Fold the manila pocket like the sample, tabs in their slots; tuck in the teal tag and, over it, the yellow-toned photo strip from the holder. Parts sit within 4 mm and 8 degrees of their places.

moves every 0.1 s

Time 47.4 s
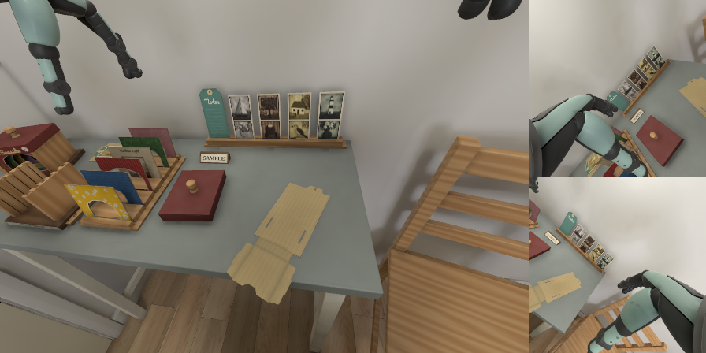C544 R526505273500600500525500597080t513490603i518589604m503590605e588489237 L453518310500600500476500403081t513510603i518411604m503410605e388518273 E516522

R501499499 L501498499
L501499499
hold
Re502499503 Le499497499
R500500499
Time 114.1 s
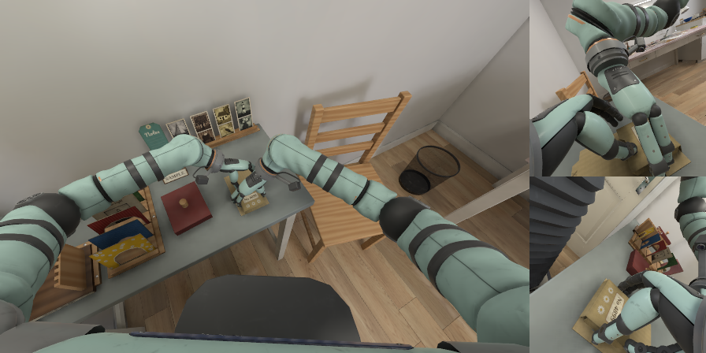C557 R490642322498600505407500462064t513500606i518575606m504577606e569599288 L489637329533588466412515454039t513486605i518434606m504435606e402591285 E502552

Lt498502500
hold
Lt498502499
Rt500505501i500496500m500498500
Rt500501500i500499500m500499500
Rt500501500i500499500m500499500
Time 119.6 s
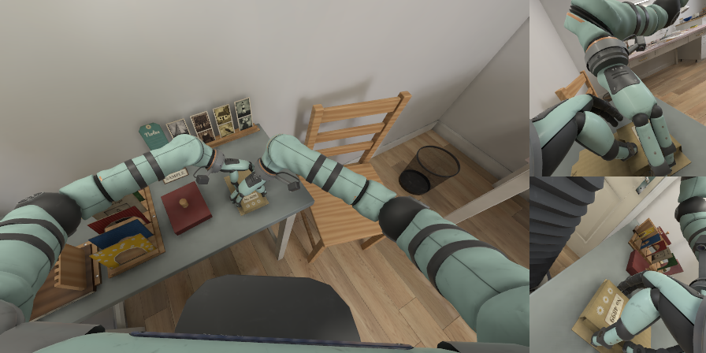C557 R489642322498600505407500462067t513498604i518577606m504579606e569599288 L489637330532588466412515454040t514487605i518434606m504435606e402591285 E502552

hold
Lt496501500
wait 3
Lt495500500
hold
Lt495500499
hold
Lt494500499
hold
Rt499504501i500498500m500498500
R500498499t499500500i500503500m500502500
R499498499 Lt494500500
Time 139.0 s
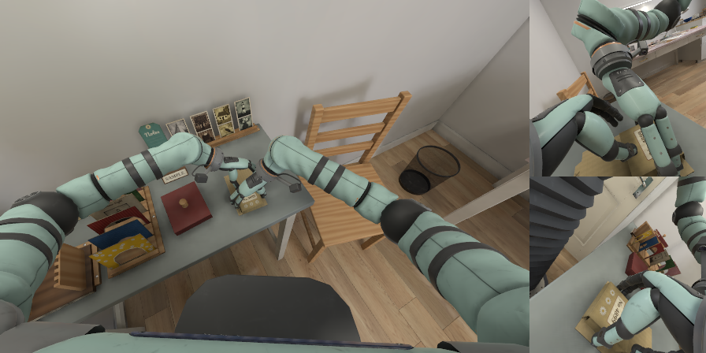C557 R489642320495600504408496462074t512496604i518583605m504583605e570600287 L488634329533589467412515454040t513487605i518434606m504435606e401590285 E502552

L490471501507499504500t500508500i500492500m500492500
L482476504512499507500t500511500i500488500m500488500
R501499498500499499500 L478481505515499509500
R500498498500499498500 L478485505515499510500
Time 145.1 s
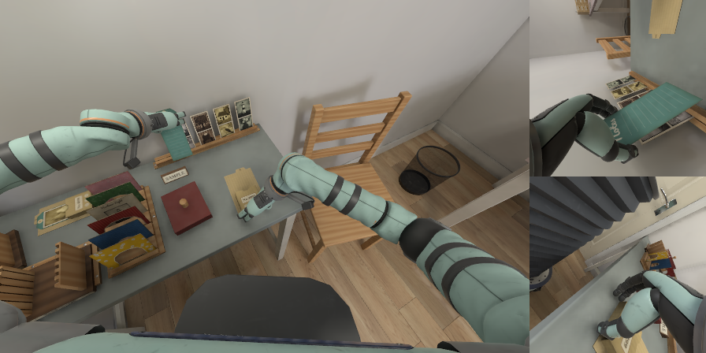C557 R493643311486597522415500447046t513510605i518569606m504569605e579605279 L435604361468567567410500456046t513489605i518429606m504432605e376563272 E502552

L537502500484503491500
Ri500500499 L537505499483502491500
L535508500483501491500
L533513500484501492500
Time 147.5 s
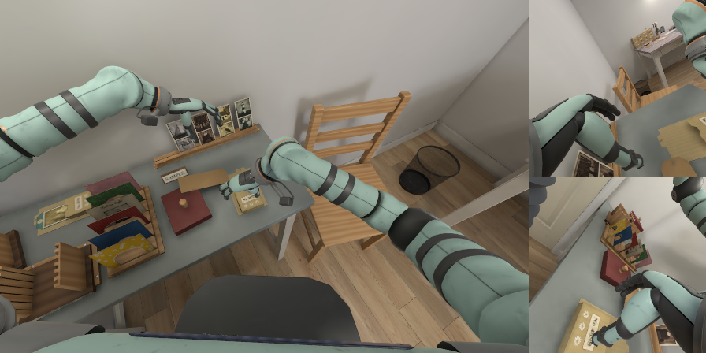C557 R484629318492599513400493496068t512499605i518580606m504580605e573602283 L461603353531594486425516436067t512501605i518422606m504421605e387564286 E502552

R489497509496518502500 L496490495490494489500
R490497508496518501500 L496491495491495490500
R490497508496517501500 L497492495491495490500
R490497509496517501500 L497492495490494490500
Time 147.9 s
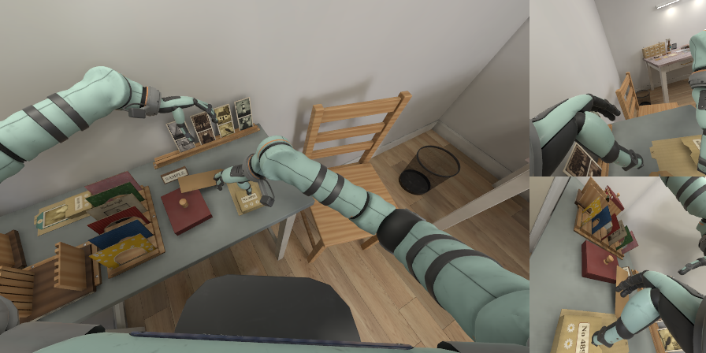C557 R479628322493599508403492524068t512499605i518580606m504580605e568604283 L459600351547585477433517428067t512501605i518422606m504421605e385565283 E502552

R489497508496517501500e488497504 L497494495490494490500
R489496508496517501500e491492509 L497494495491494489500
R490497509496517501500e491490510 L497494495491494489500
R489497509496517502500e490490510 L497494495490494490500
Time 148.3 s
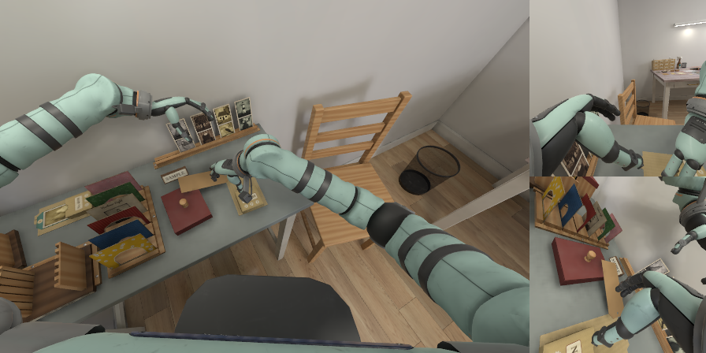C557 R474627327494600503413493549068t512499605i518580606m504580605e563601286 L458597349563572470443516419067t512501605i518422606m504421605e383567280 E502552

R488498509496517502500e488489510 L497493495490495490500
R487499509496517501500e485491508 L497494495490495490500
R486500509496517501500e480495504 L497494495491494490500e499515491
R483503509496517501500 L498495494491494489500e500520489
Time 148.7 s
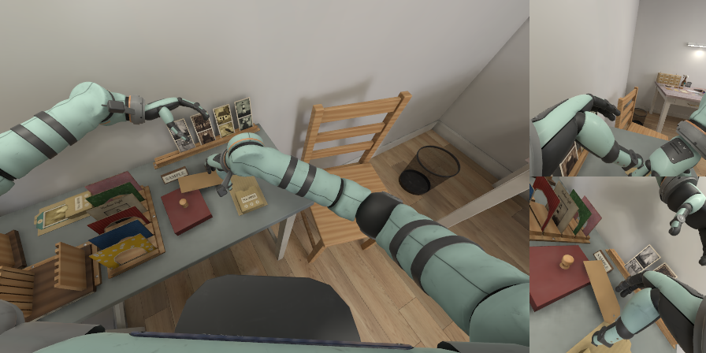C557 R467628331492600498429496570068t512499605i518580606m504580605e556597289 L456594348576556466453511413067t512501605i518422606m504421605e381571276 E502552

R480505510496518502500 L498495494491494489500e501518490
R477508510496518502500e468492500 L498494495490494490500e501516490
R476510510496516501500e469484506 L497495495490494490500e501517490
R478509510497514501500e472481507 L498495494491495489500e501517489
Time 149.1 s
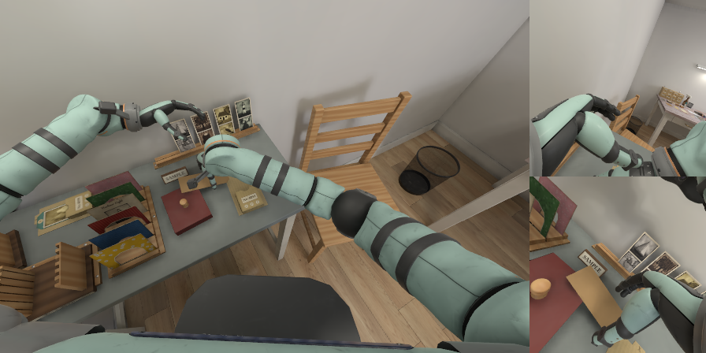C557 R457632336489599493450500587068t512499605i518580606m504580605e543594290 L455592346586538467463504407067t512501605i518422606m504421605e381578271 E502552

R484506508498511501500e477483504 L499495495492495491500e502515490
R493502503e487490502 L500496497495497495500
R499499499
R502498499500500500500
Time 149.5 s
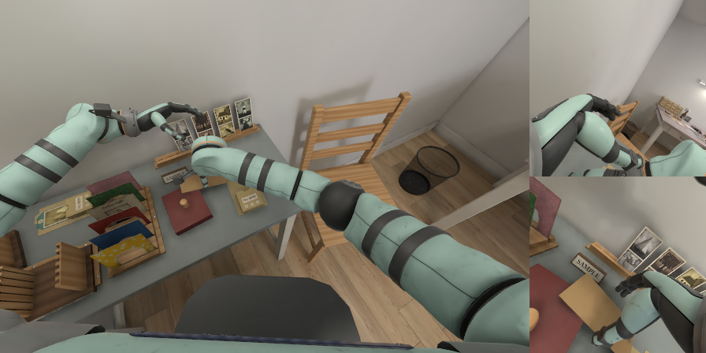C557 R452634338488599492459502591068t512499605i518580606m504580605e537589291 L455591345591527469467500406067t512501605i518422606m504421605e382582268 E502552

hold
hold
R499506498e497497501
R498514497500501500500e496495502
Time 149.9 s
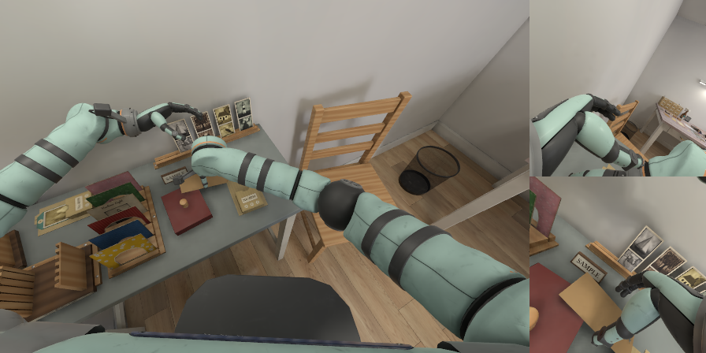C557 R452636338488599492459502591068t512499605i518580606m504580605e536589291 L455591345591527468467500406067t512501605i518422606m504421605e382582268 E502552

R498513498e495495502
R499509498e496496502
R500507498e497496501
R501506498e497497501
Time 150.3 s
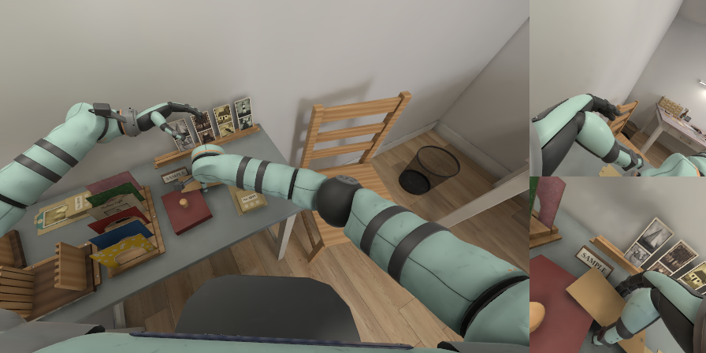C557 R451641338488599492460502591068t512499605i518580606m504580605e535587292 L455591345591527468467500406067t512501605i518422606m504421605e382582268 E502552

R501503498
hold
R501498499
Rt500502500i500498500m500497500
Rt500507500i500493500m500492500
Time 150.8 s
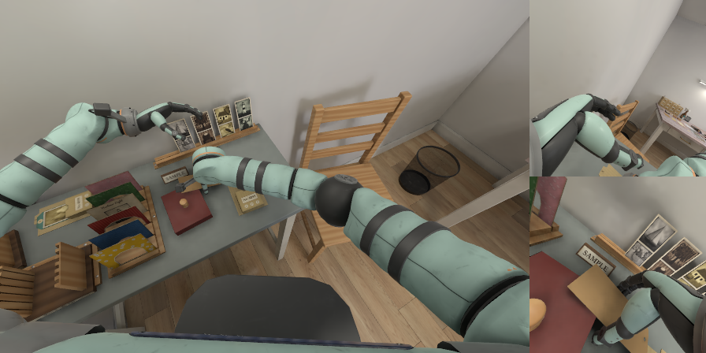C557 R451642338488599492460502591066t513500605i518578606m504578605e535587292 L455591345591527468467500406067t512501605i518422606m504421605e382582268 E502552

Rt500511500i500489500m500488500
Rt500510500i500489500m500488500
Rt500510500i500490500m500495500
Rt500497500i500502500m500495500
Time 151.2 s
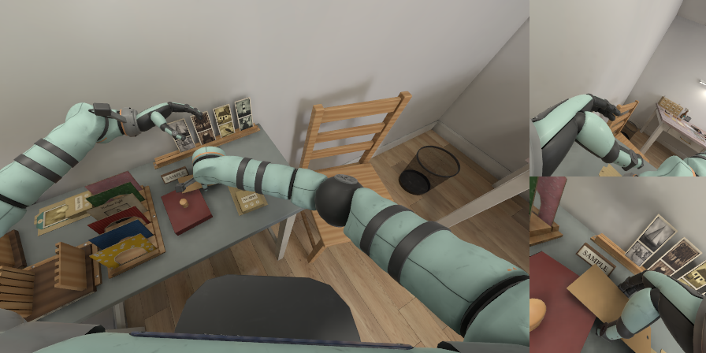C557 R451642338488599492460502591047t512508605i518569606m504567606e535587292 L455591345591527468467500406067t512501605i518422606m504421605e382582268 E502552

Rt501501500i500499500m500500499
hold
Rt501503500m500501500
Rt500503500
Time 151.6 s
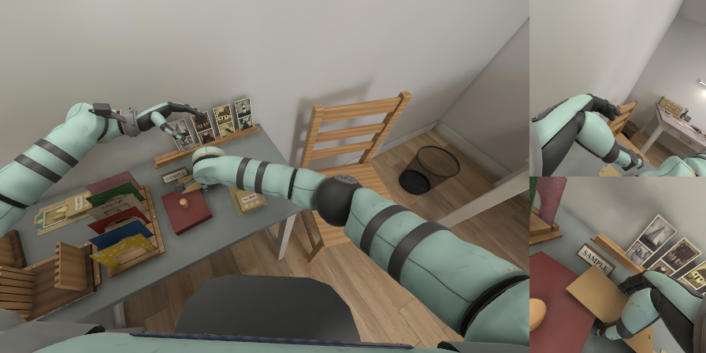C557 R451642338488599492460502591049t513507605i518570606m504566605e535587292 L455591345591527468467500406067t512501605i518422606m504421605e382582268 E502552

Ri500497500
Rm500499500
hold
hold
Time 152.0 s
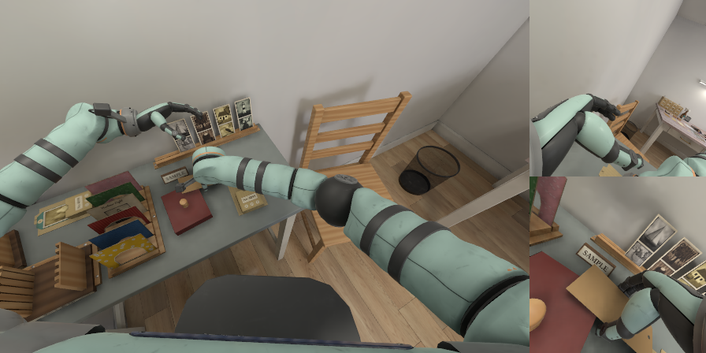C557 R451642338488599492460502591048t513507605i518570606m504566605e535587292 L455591345591527468467500406067t512501605i518422606m504421605e382582268 E502552

R501495499t500504500
R501492499e500493505
R501490499i500497500e501490507
R501490499m500499500e501491506
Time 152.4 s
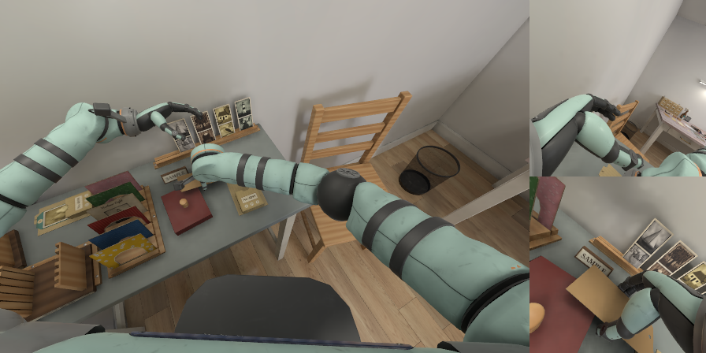C557 R451640338488599492460502591047t513508605i518570606m504566605e536584294 L455591345591527468467500406067t512501605i518422606m504421605e382582268 E502552

R501489499e500491505
R501487498e501490506
R501485499e501486508
R501484499e501483509
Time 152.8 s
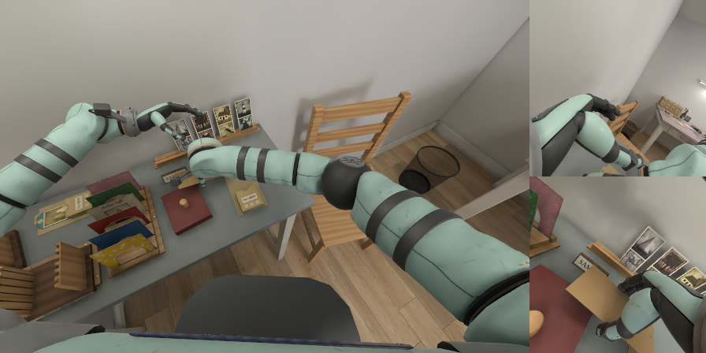C557 R451634338488599492460502591047t513508605i518570606m504565605e537580297 L455591345591527468467500406067t512501605i518422606m504421605e382582268 E502552

R501483499e501482509
R501485499e501487506
R501490499
hold
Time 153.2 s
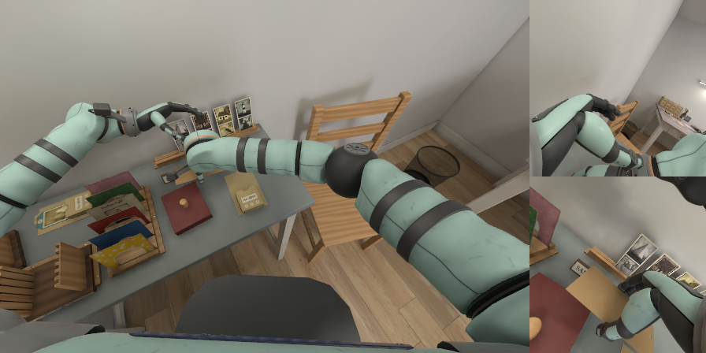C557 R451629338488599492460502591047t513508605i518570606m504565605e538574300 L455591345591527468467500406067t512501605i518422606m504421605e382582268 E502552

hold
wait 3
Re498508496
R501498498e498521489
Re496529484
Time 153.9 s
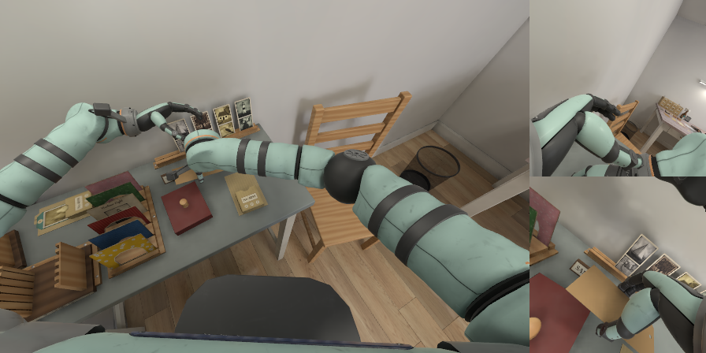C557 R451629338488599492460503591047t513508605i518570606m504565605e538579297 L455591345591527468467500406067t512501605i518422606m504421605e382582268 E502552

Re493530480
R501499499501500500500e489528478
R502498499501500501500e492524480
R507495497500502507500e509518491
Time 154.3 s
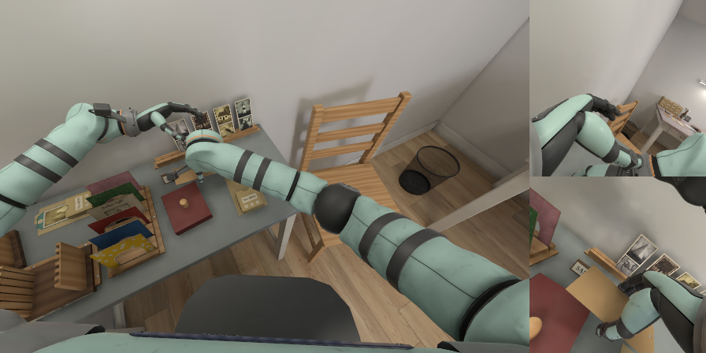C557 R451629338487599492459502591047t513508605i518570606m504565605e535591289 L455591345591527468467500406067t512501605i518422606m504421605e382582268 E502552

R513492497500503513500e527512501
R515490496500503515500e532509503
R515490495500503515500e530511499
R515490495499503515500
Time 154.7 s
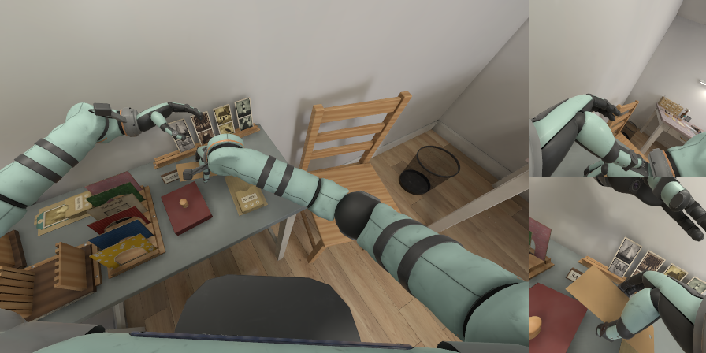C557 R455626336469595493464495593047t513508605i518570606m504565605e548597288 L455591345591527468467500406067t512501605i518422606m504421605e382582268 E502552

R514490495499503515500
R513490495500503515500
R513491496500503515500
R514491496499503515500
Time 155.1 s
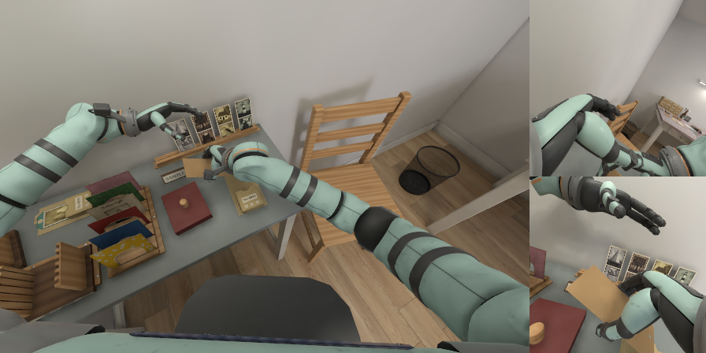C557 R461622335446584494471487595047t513508605i518570606m504565605e558604283 L455591345591527468467500406067t512501605i518422606m504421605e382582268 E502552

R514491496499503515500
R513492496500503515500
R512491497500503515500
R511491497499503515500
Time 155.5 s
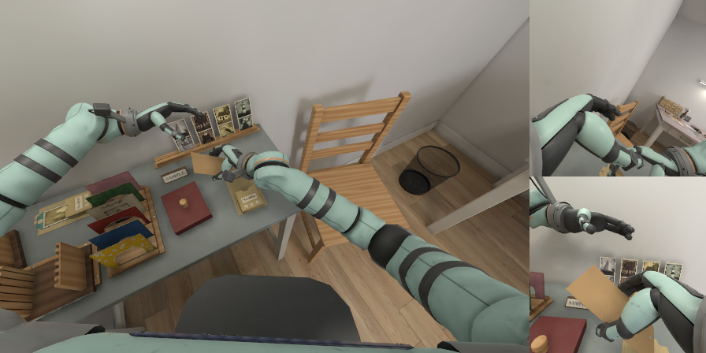C557 R466618334428569497479483596047t513508605i518570606m504565605e565610276 L455591345591527468467500406067t512501605i518422606m504421605e381582268 E502552

R511491497499503515500
R510492498500503515500
R509492498500503515500
R509492498500503515500
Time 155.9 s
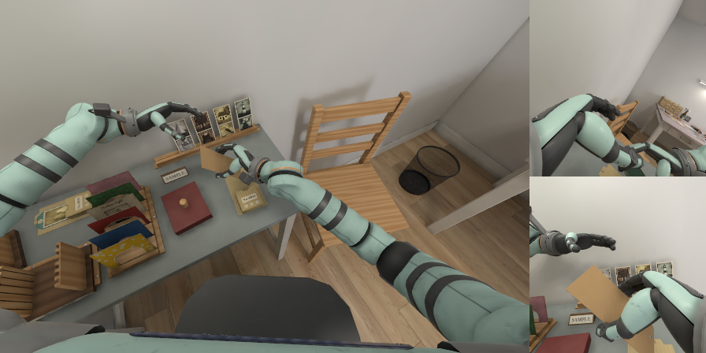C557 R470614333414551500488480597047t513508605i518570606m504565605e569614269 L455591345591527468467500406067t512501605i518422606m504421605e382582268 E502552

R508492498500503515500
R508492499500503515500
R507492499499503515500
R507492499499503515500
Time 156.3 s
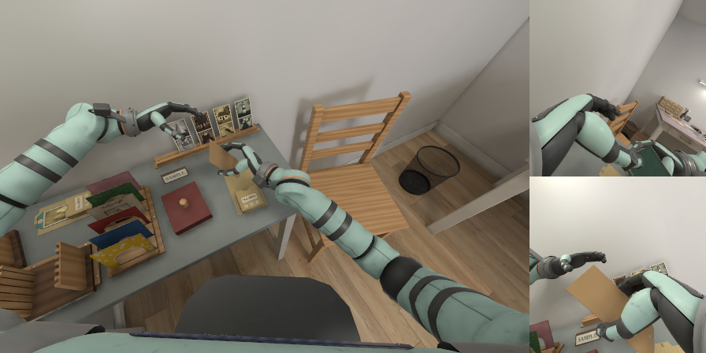C557 R473610333405530504497479598047t513508605i518570606m504565605e570617262 L455591345591527468467500406067t512501605i518422606m504421605e381582268 E502552

R506492499500503515500
R506492499500503515500
R506492500500503515500
R505492500500504515500
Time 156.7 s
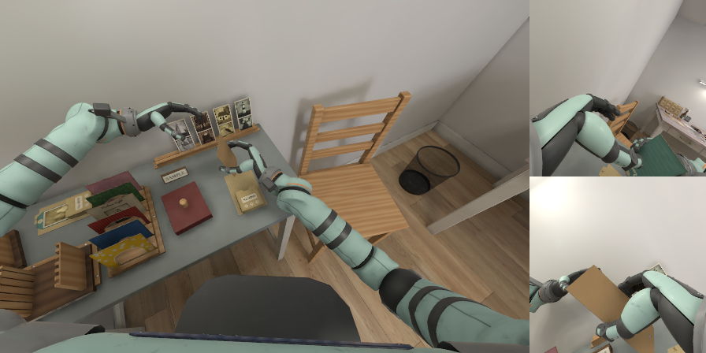C557 R475606334401508508506480598047t513508605i518570606m504565605e569620257 L455591345591527468467500406067t512501605i518422606m504421605e382582268 E502552

R504492500499504515500
R505492499499503515500
R505492500500503515500
R505492500500503515500
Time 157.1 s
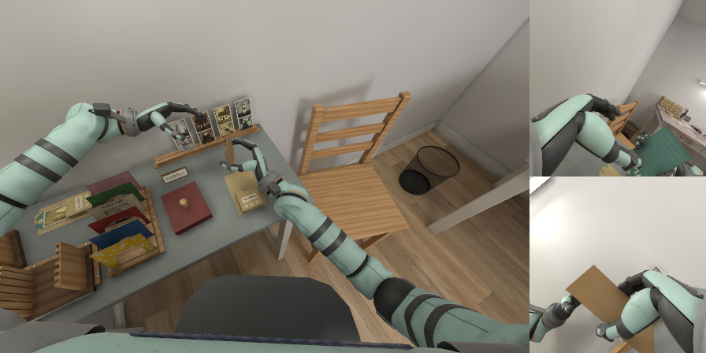C557 R477603334402485513516483597047t513508605i518570606m504565605e566621254 L455591345591527468467500406067t512501605i518422606m504421605e382582268 E502552

R505492500500503515500
R504492500500503515500
R504492500499503515500
R504491499499503515500
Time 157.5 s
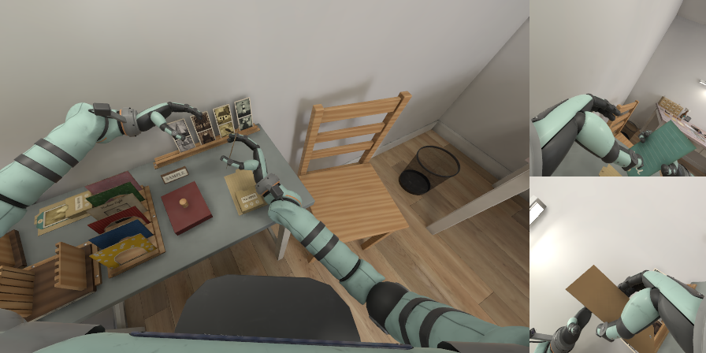C557 R478600335407466517522487597047t513508605i518570606m504565605e562622252 L455591345591527468467500406067t512501605i518422606m504421605e382582268 E502552

R504492499500503515500t501503500i499497500
R504492500500503515500
R504491500500503515500
R503491500499504515500
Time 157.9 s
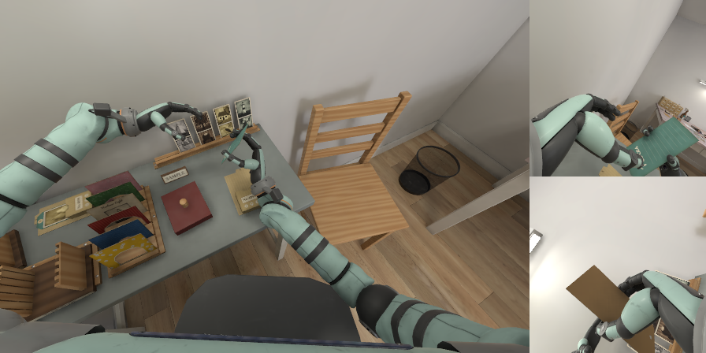C557 R481595335420444522530495595047t513508605i517570606m504565605e556622251 L455591345591527468467500406067t512501605i518422606m504421605e382582268 E502552

R503492500499503513500
R502495499500502508500
hold
hold
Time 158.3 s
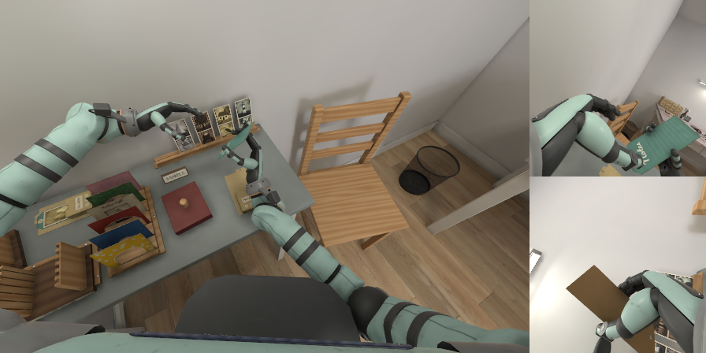C557 R481593336429434525533500594047t513508605i517570606m504565605e552622250 L455591345591527468467500406067t512501605i518422606m504421605e382582268 E502552

L503500498
L510506495501500500500e506512498
L519512492502500500500e510519497
L524515490502500501500e510518497
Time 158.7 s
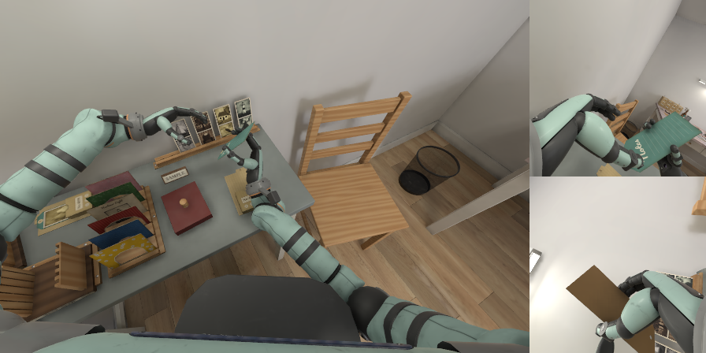C557 R481593336429434525533500594047t513508605i517570606m504565605e552622250 L459594344591528469467502406067t512501605i518422606m504421605e384586268 E502552

L525517490502500501500e509515498
L522515491502500500500
L517511493
L510505495
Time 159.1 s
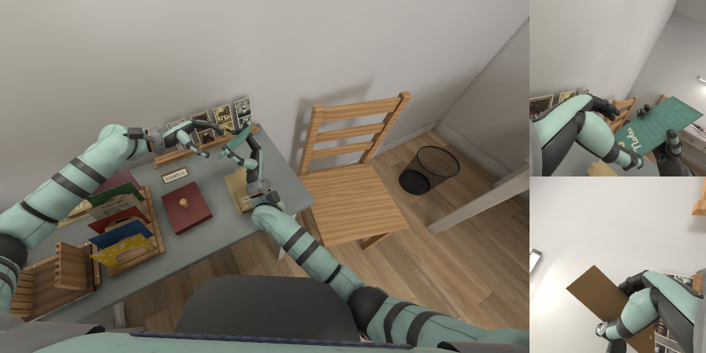C557 R481593336429434525533500594047t513508605i517570606m504565605e552622250 L468601340591529470467504406067t512501605i518422606m504421605e387592267 E502552

hold
Rt499503500 L501499499
hold
L502499499
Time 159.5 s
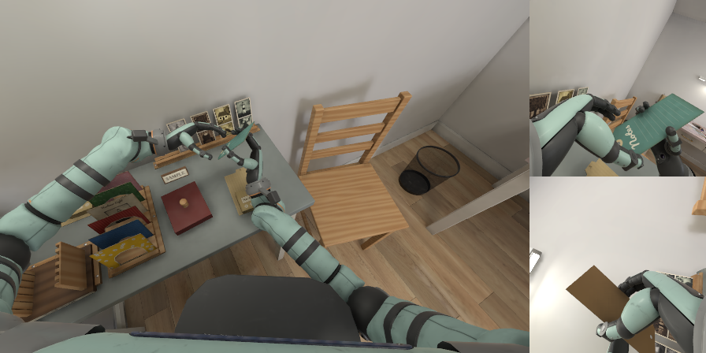C557 R481593336429434525533500594047t512508605i517570606m504565605e552622250 L469602340591529470467504406067t512501605i518422606m504421605e387592267 E502552

L509502497501500500500
L515504495
L515504495
L512502495
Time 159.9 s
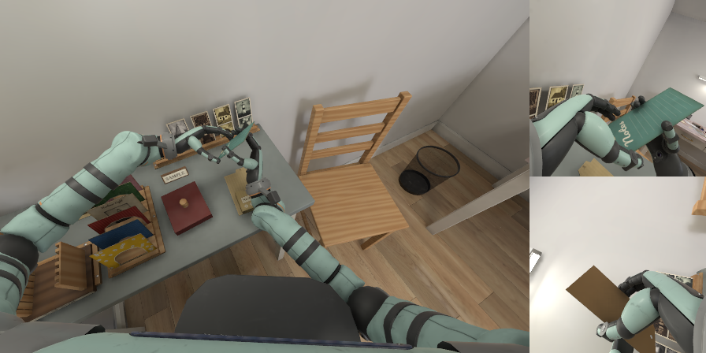C557 R481593336429434525533500594047t512508605i517570606m504565605e552622250 L474604339591529470467504406067t512501605i518422606m504421605e389594267 E502552

L510501496
L508501496
L505500498
L502499499
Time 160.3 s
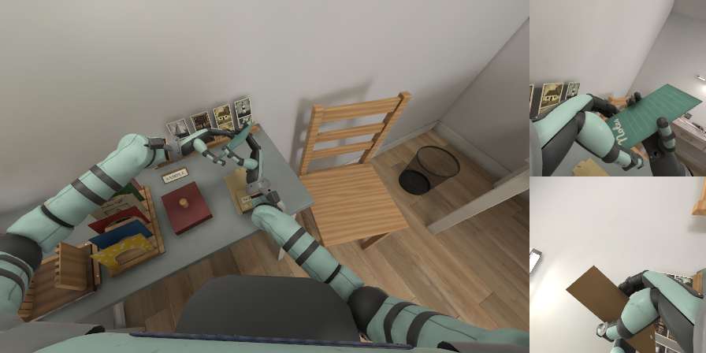C557 R481593336429434525533500594047t512508605i517570606m504565605e552622250 L477605338591529470467504406067t512501605i518422606m504421605e390595267 E502552

hold
Lt500498500i500502500m500503500
Lt500492500i500507500m500508500
Lt500489500i500511500m500512500
Lt500489500i500511500m500512500
Lt500490500i500503500m500511500
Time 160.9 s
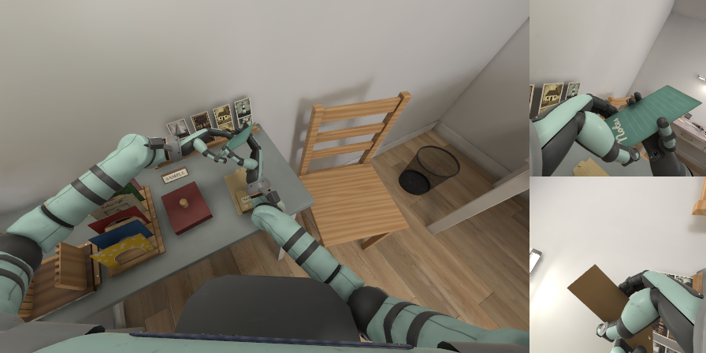C557 R481593336429434525533500594047t512508605i517570606m504565605e552622250 L477605338591529470467504406049t513492605i518430606m504432605e390595267 E502552

Lt500499500i499500500m500498500
Lt500501500
hold
Lt501497500i500505500m500501500
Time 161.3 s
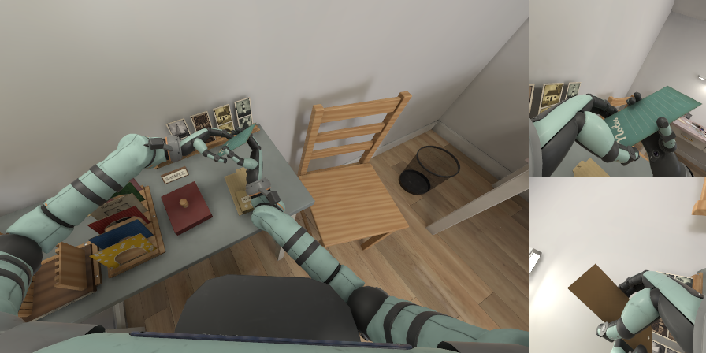C557 R481593336429434525533500594047t512508605i517570606m504565605e552622250 L477605338591529470467504406050t512493605i517429606m504431606e390595267 E502552

hold
hold
Lt500497500i500503500
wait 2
Rt500501500i500498500
Rt501500500i500499500
Rt500499500i500501500m500501500
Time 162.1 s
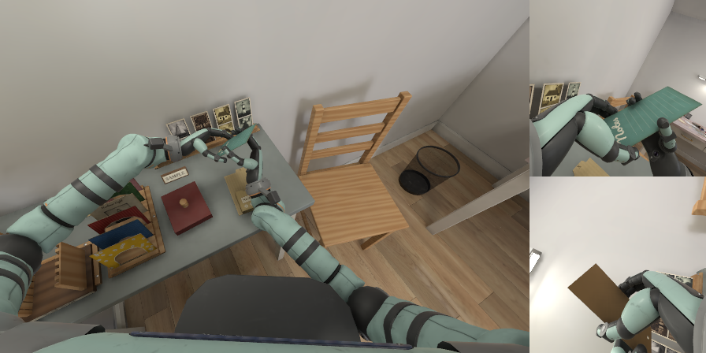C557 R481593336429434525533500594047t512508605i517570606m504565605e552622250 L477605338591529470467504406047t513492605i517430606m504433606e390595267 E502552

Rt500499500i500502500m500502500
Rt500498500i500503500m500503500
Rt500497500i500503500m500504500
Rt500491500i500508500m500513500
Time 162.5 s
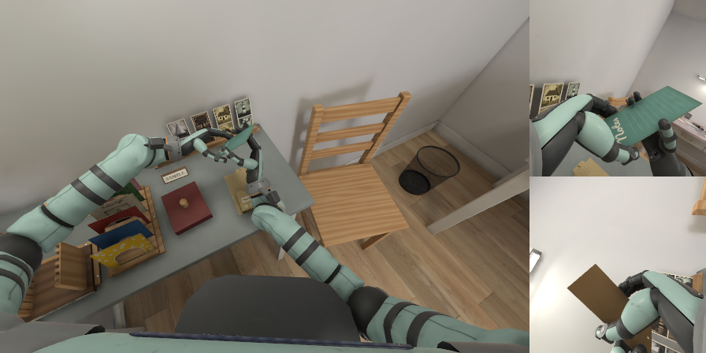C557 R481593336429434525533500594052t512505605i517573606m504568605e552622250 L477605338591529470467504406047t513492605i517430606m504433606e390595267 E502552

Rt500489500i500510500m500515500
Rt500493500
hold
hold
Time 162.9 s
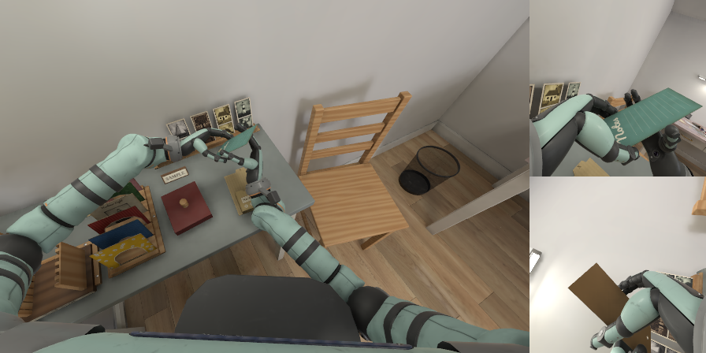C557 R481593336429434525533500594074t512496605i517582606m504582605e552622250 L476605338591529470467504406047t513492605i517430606m504433606e390595267 E502552

Rt501500500
R505501498
R510507496
R514510495
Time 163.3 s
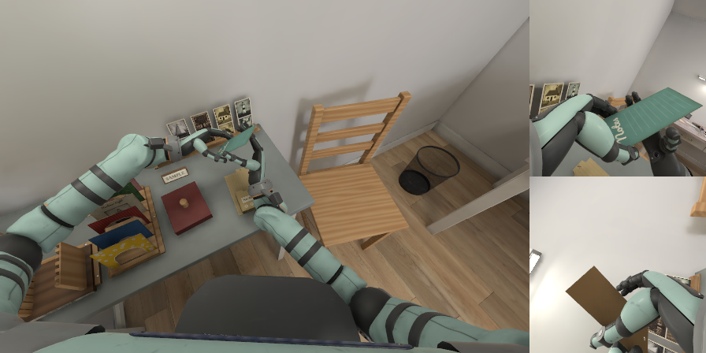C557 R483595335429434525533500594074t513496605i517582606m504583605e554622249 L477605338591529470467504406047t513492605i517430606m504433606e390595267 E502552

R515511494
R511508495
hold
hold
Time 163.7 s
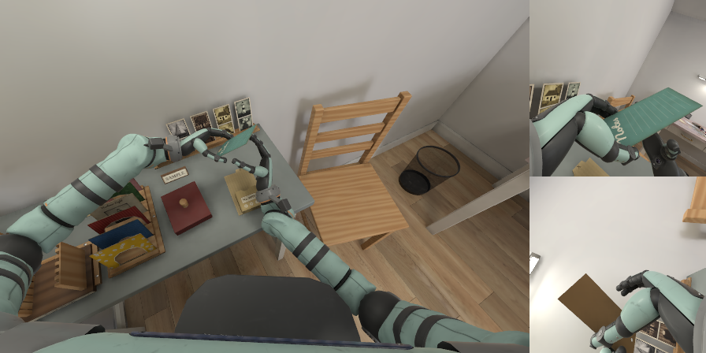C557 R487599334429434525533500594074t513496605i517582606m504583605e558623248 L476605338591529470467504406047t513492605i517430606m504433606e390595267 E502552

hold
R512500491500500494500t500505500i500495500m500494500 Lt499496500i501503500
R525501483501500488500t500510500i500490500m500489500
R531501479501500485500t500511500i500489500m500488500
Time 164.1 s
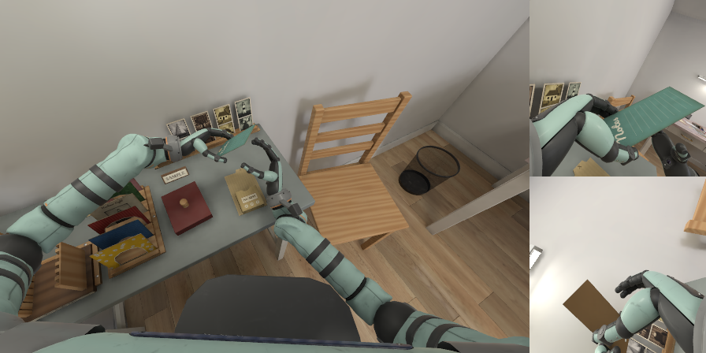C557 R494600329421444525533495594060t513502605i517575606m504575605e565624243 L477605338591529470467504406047t512491605i518430606m504433606e390595267 E502552

R530501479502499484500t500510500i500491500m500495500
R523502483504498483500t500503500i500497500m500495500
R514503489505497483500t500503500i500498500m500497500
R509503493506496484500t500500499m500499500
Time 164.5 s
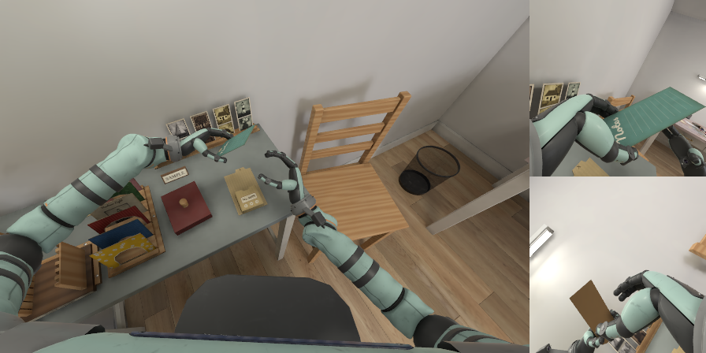C557 R502602323408465520527482595048t513509605i517570606m504569605e581622238 L476605338591529470467504406047t511491605i519430606m504433606e390595267 E502552

R507503494507496484500t500503500i500497500m500499500
R506502494507496484500t500499500i500501500 Lt502497500i499503500
R505502494506495484500t500504500i500498500m500498500
R504502495506495484500t499500500i501500500m500499500
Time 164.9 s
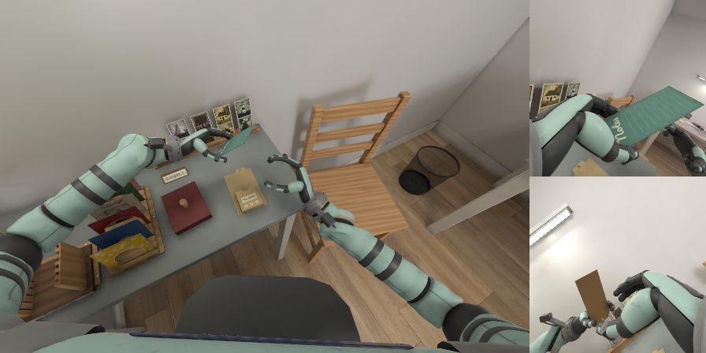C557 R504605320401488511514468594045t513510605i517568606m504568605e593617242 L476605338591529470467504406047t513491605i518430606m504433606e390595267 E502552

R503502496507495484500 L500498499501500501500
R502503497507495484500t500499500m500501500 L499499503504502505500
R501502497507495484500 L498499507507505509500
R501502496507494484500 L498499509509506510500
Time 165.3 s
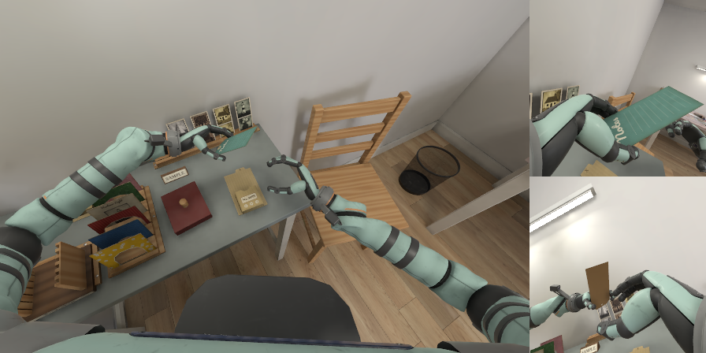C557 R504607319401512503498456590046t513510605i518568606m504569605e602610249 L475605340586539468462508408047t513491605i518430606m504433606e390593270 E502552

R501502496507494484500 L499499508509507510500
R500503496507494484500 L499499508509507510500
R500503496507494484500 L498499508509506510500
R500503496508493485500 L498499508509506510500
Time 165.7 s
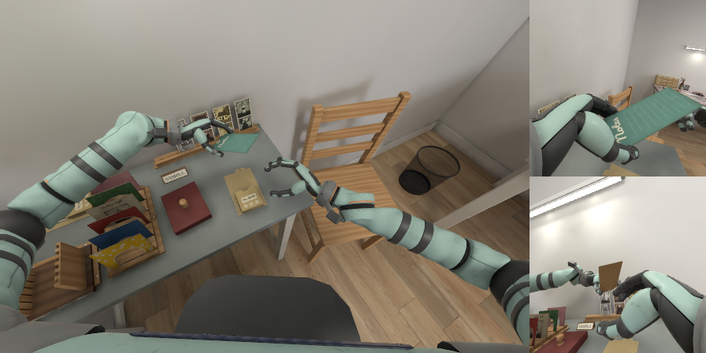C557 R504610317407535497478449583046t513510605i518568606m504569605e610600258 L474606344576556466451514414047t513491605i518430606m504433606e391589276 E502552

R499503496508493486500 L498499508510506511500
R499504496508492486500 L498499508510506511500
R499504496509492486500 L498499507509507510500
R498504496510492486500 L498499507509507510500
